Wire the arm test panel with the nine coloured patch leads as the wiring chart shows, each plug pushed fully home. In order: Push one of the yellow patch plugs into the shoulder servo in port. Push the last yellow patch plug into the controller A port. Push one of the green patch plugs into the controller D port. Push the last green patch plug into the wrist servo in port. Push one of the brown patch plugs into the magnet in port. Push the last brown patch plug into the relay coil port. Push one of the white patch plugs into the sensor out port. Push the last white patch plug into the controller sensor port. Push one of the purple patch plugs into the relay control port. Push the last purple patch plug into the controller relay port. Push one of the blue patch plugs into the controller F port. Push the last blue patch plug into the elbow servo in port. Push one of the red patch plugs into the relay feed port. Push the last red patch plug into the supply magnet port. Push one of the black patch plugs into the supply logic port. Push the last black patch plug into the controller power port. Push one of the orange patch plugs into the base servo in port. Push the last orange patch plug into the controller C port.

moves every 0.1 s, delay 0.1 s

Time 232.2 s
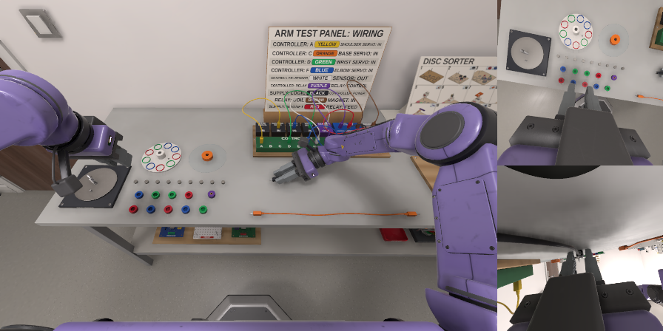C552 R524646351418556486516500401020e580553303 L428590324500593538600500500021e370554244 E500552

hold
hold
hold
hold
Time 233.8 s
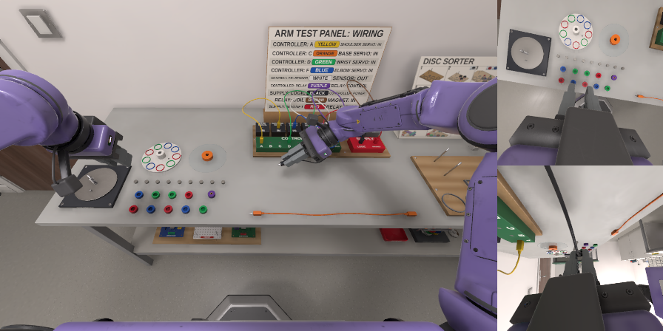C552 R530623352426566486527510404011e580536296 L428590324500593537600500500021e370554244 E500552

R527442506516485485500e488464473
R528446507517485485500
R529451507517485485500
R529454507517485485500
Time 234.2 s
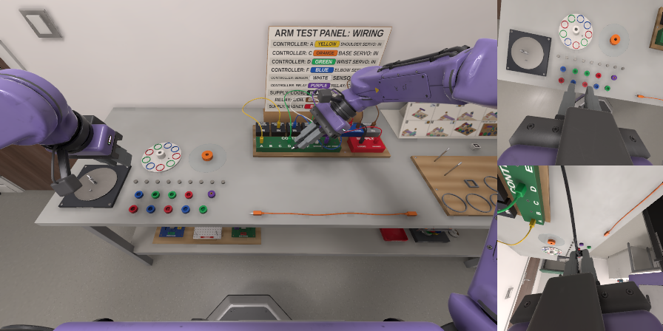C552 R538606354439578489543521412011e576524287 L428590324500593538600500500021e370554244 E500552

R529458507517485485500
R529460507517485485500
R530464507517485485500
R531467507517485485500
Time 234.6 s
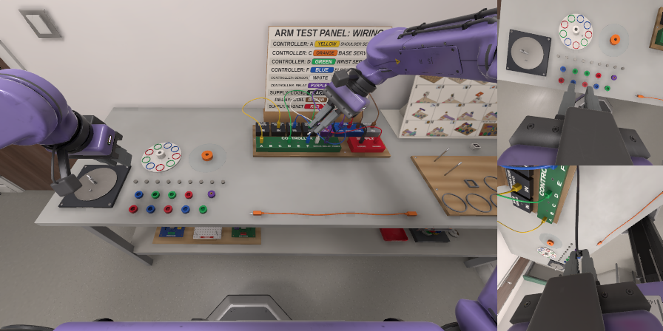C552 R546593356453588495560528425011e574517281 L428590324500593538600500500021e370554244 E500552

R532470507517485485500
R532474507517486485500
R533478507517486485500
R533482507517486485500
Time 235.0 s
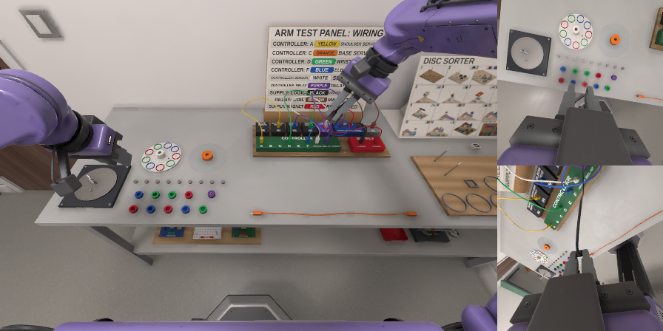C552 R556584359467594506574530440011e573513275 L428590324500593538600500500021e370554244 E500552

R534487507517485485500
R534492507517485485500
R534498507517485485500
R534503507517486485500
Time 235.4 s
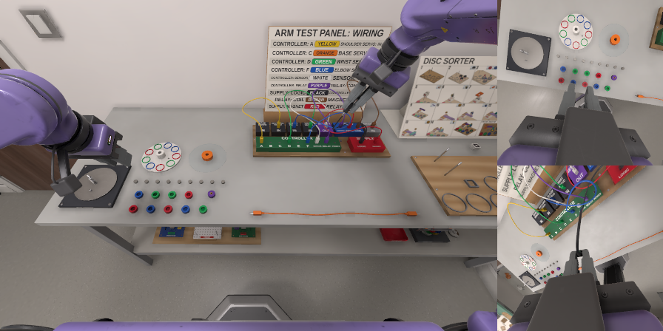C552 R566580361479596519587527458011e573510269 L428590324500593538600500500021e370554244 E500552

R533511506517486485500
R531519506517486485500
R528531505517486485500
R525543505518486485500
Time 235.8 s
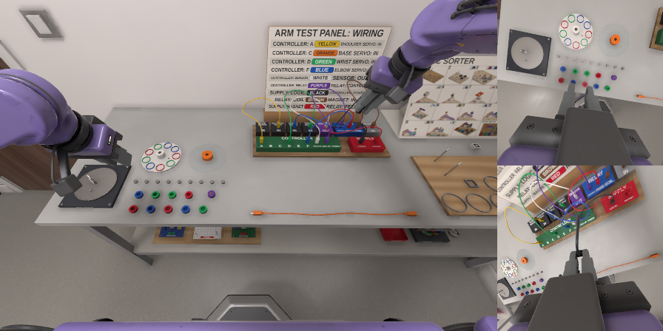C552 R576583363490594533595519475011e574508265 L428590324500593538600500500021e370554244 E500552

R519556506517486486500
R514565508515487487500
R508571513513489489500
R504572518510492491500
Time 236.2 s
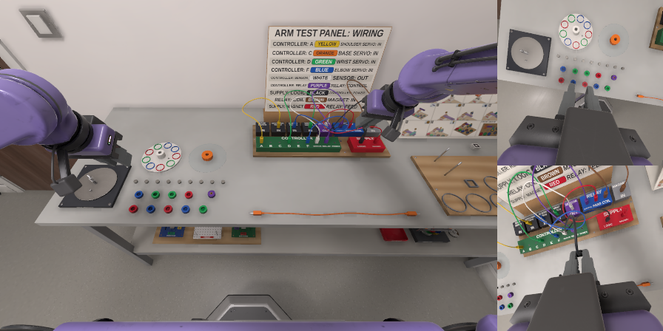C552 R582599365497588548599508492011e577509266 L428590324500593538600500500021e370554244 E500552

R501569528508494493500
R500563536506496495500
R500553541504497497500
R500544541
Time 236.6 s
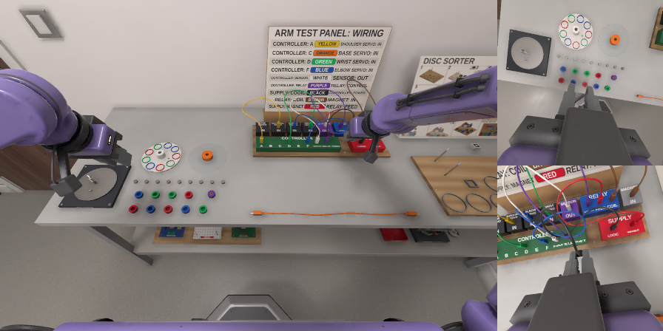C552 R582619373500584554600500499011e578517278 L428590324500593538600500500021e370554244 E500552

R500534537
R500526531501500500500
R499516521
hold
